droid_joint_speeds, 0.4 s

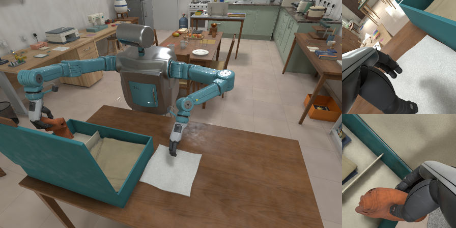R joints 116 17 -87 34 87 -90 16, 674 -229 1040, -36 -1 -93, 93 2 -36, 11, tips 9 32 123, 20 56 125, 5 59 125. L joints 119 75 -112 117 62 -56 52, 529 348 902, 0 0 -100, -100 0 0, 64, tips 15 -7 124, 21 -86 125, 4 -86 126. Torso joints 218. Base. Camera 1136 541 1592, -75 -26 -60, -31 95 -2

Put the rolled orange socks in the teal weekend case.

[-0.16, 0.27, 0.00, 0.56, -0.13, 0.25, 0.33, 1.00, 0.000, 0.000, 0.000, 0.000, 0.000, 0.000, 0.000, 0.000, 0.000, 0.00, 0.00, 0.00, 0.00, 0.00, 0.00, 0.00, 0.33, 0.000, 0.000, 0.000, 0.000, 0.000, 0.000, 0.000, 0.000, 0.000, 0.000, 0.000, 0.000, 0.000]
